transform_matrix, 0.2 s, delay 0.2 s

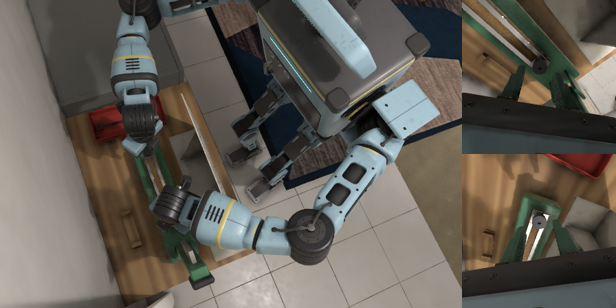R 514 -86 136, 0 1 -100, -94 -35 0, 44. L 559 136 136, 1 2 -100, -35 94 2, 44. Base. Camera 637 288 1264, -27 -19 -94, -83 55 12
right matrix: 0.354 -0.935 -0.003 0.514 -0.935 -0.354 0.010 -0.086 -0.011 -0.001 -1.000 0.136; gripper: 0.044
left matrix: -0.937 -0.350 0.006 0.559 -0.350 0.936 0.024 0.136 -0.014 0.021 -1.000 0.136; gripper: 0.044
base: 0.000 0.000 0.000

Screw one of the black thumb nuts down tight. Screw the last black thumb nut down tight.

right matrix: 0.353 -0.936 -0.007 0.520 -0.936 -0.353 0.009 -0.101 -0.011 0.003 -1.000 0.225
left matrix: -0.936 -0.351 0.004 0.564 -0.351 0.936 0.025 0.122 -0.012 0.022 -1.000 0.226
